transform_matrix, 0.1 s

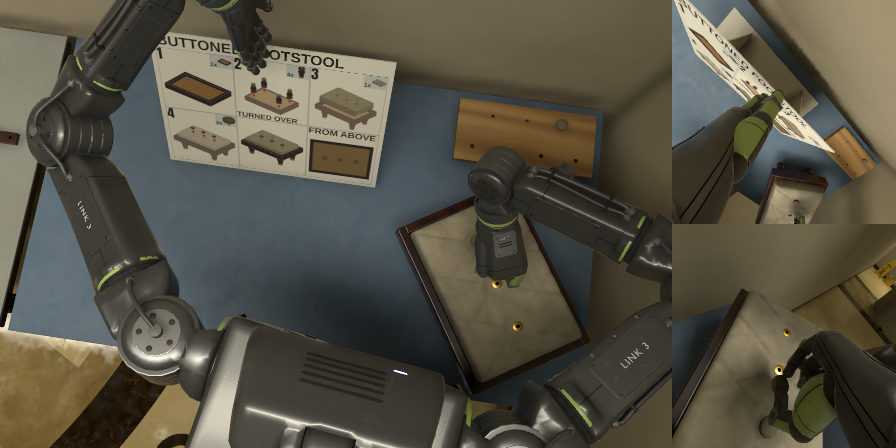R 323 -199 192, 4 -3 -100, -84 -54 -2, 9, tips 17 30 106, 18 62 109, 7 44 65, -10 42 58, -22 41 53. L 515 204 391, 13 -88 -46, 1 -46 89, 30, tips 55 -104 75, 27 -144 97, 4 -154 102, -18 -145 98, -40 -123 85. Base. Camera 113 21 1236, 17 6 -98, 31 -95 0
right matrix: 0.534 -0.844 0.040 0.323 -0.844 -0.536 -0.029 -0.199 0.046 -0.018 -0.999 0.192; gripper: 0.009; thumb: 0.017 0.030 0.106; index: 0.018 0.062 0.109; middle: 0.007 0.044 0.065; ring: -0.010 0.042 0.058; little: -0.022 0.041 0.053
left matrix: 0.992 0.009 0.129 0.515 0.119 -0.458 -0.881 0.204 0.051 0.889 -0.455 0.391; gripper: 0.030; thumb: 0.055 -0.104 0.075; index: 0.027 -0.144 0.097; middle: 0.004 -0.154 0.102; ring: -0.018 -0.145 0.098; little: -0.040 -0.123 0.085
base: 0.000 0.000 0.000

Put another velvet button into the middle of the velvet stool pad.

right matrix: 0.661 -0.750 0.024 0.309 -0.750 -0.661 -0.022 -0.204 0.032 -0.003 -0.999 0.192; gripper: 0.004; thumb: 0.016 0.031 0.105; index: 0.019 0.057 0.106; little: -0.021 0.041 0.053
left ring: -0.018 -0.144 0.098
